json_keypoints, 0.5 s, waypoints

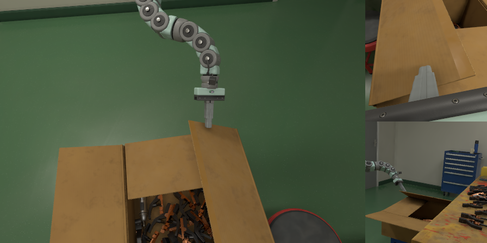R 615 264 684, 72 12 -68, 34 -92 20, 0. Base. Camera 1234 280 1586, -56 -11 -82, -19 98 0
{"arm": {"points": [528.6, 249.7, 765.7, 611.8, 273.1, 681.7, 618.5, 254.6, 685.7]}, "base": [0.0, 0.0, 0.000]}

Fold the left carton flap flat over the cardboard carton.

{"arm": {"points": [538.5, 234.0, 696.4, 621.0, 256.7, 611.6, 627.9, 237.9, 615.8]}, "base": [-0.1, 0.3, 0.000]}
